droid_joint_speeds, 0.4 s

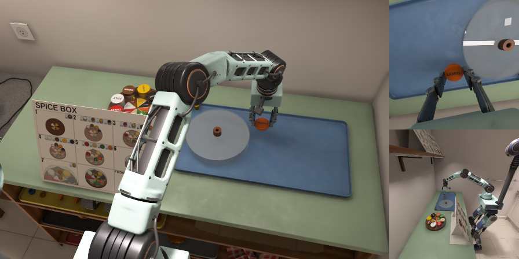R joints 6 60 -29 68 32 55 -44, 639 -235 93, 9 -1 -100, -8 100 -2, 50. Torso joints 395. Base. Camera -153 -221 1043, 59 18 -79, 22 -97 -6

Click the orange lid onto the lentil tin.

[-0.46, -0.17, -0.05, 0.30, 0.00, -0.10, 0.39, 0.71, 0.001, 0.000, 0.000, 0.000]
